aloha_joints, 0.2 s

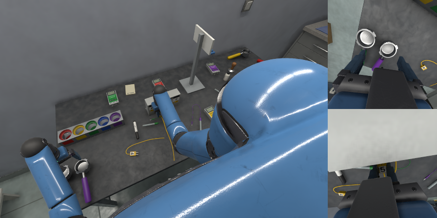R joints 18 17 78 0 -96 -4, 518 -359 62, 0 0 -100, -24 -97 0, 24. L joints -2 16 94 0 -110 2, 526 202 142, 0 0 -100, 0 -100 0, 94. Torso joints 804. Base. Camera 87 -45 880, 45 -36 -82, -62 -78 0
[-0.029, 0.280, 1.645, 0.000, -1.925, 0.029, 1.00, 0.318, 0.298, 1.367, 0.003, -1.668, -0.071, 0.25, 0.804, 0.000, 0.000, 0.000]

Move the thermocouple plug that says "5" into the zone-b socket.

[-0.029, 0.281, 1.642, 0.000, -1.924, 0.029, 1.00, 0.319, 0.321, 1.334, 0.006, -1.667, -0.072, 0.00, 0.804, 0.000, 0.000, 0.000]
